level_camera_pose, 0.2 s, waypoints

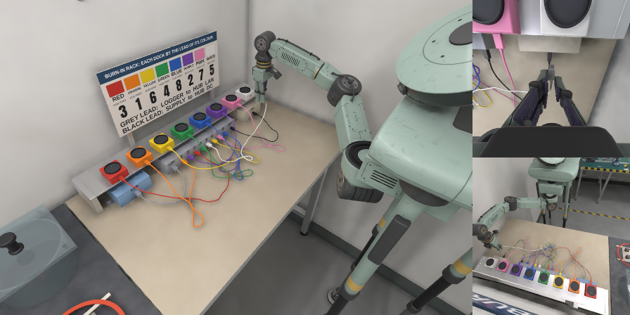R 112 610 1082, 0 100 0, 62 0 78, 11. Base. Camera 1582, 0 67 74, 100 1 0
R528653520500600500562500578011 B500500500

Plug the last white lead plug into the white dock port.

R526655525500600501563500578006
